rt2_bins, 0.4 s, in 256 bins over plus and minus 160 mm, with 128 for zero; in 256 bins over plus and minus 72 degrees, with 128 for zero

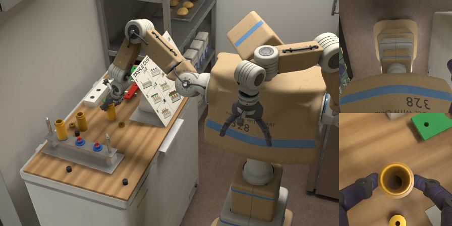R -104 -728 98, -28 -47 -84, -86 51 0, 35, tips 0 -26 146, 0 26 146. L 284 -10 434, 0 0 -100, 0 -100 0, 126, tips 0 75 146, 0 -74 147. Base. Camera 1335 195 1390, -72 -31 -63, -36 93 -5

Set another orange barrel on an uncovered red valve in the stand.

0 180 123 159 128 128 134 214 128 128 128 128 128 128 128 128 128 128 128 128 0 128 128 128 128 128 128 128 128 128
